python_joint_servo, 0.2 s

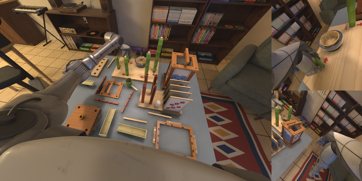R joints 8 93 30 128 96 -86 33, 472 -440 416, 0 0 -100, 99 17 0, 104, tips 9 -10 133, 25 112 135, 6 113 135, -11 113 131. L joints 55 36 -36 66 66 -62 -14, 818 237 76, 1 -2 -100, -77 64 -2, 21, tips 15 -31 134, 25 -68 136, 6 -68 135, -11 -63 131. Torso joints 690. Base. Head 12 55. Camera 126 13 597, 56 12 -82, 21 -98 0
right.servo_j([0.147, 1.621, 0.522, 2.231, 1.681, -1.504, 0.582])
right.gripper.move(0.104)
right.move_thumb(0.009, -0.010, 0.133)
right.move_index(0.025, 0.112, 0.135)
right.move_middle(0.006, 0.113, 0.135)
right.move_ring(-0.011, 0.113, 0.131)
left.servo_j([0.957, 0.622, -0.627, 1.156, 1.149, -1.084, -0.244])
left.gripper.move(0.021)
left.move_thumb(0.015, -0.031, 0.134)
left.move_index(0.025, -0.068, 0.136)
left.move_middle(0.006, -0.068, 0.135)
left.move_ring(-0.011, -0.063, 0.131)
torso.move(0.690)
base.move(0.000, 0.000, 0.000)
head.move(0.208, 0.960)

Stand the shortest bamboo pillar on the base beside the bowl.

right.move_middle(0.007, 0.113, 0.135)
left.servo_j([0.953, 0.617, -0.629, 1.148, 1.147, -1.075, -0.250])
left.gripper.move(0.006)
left.move_thumb(0.015, -0.048, 0.129)
left.move_index(0.023, -0.058, 0.132)
left.move_middle(0.006, -0.061, 0.132)
head.move(0.210, 0.960)
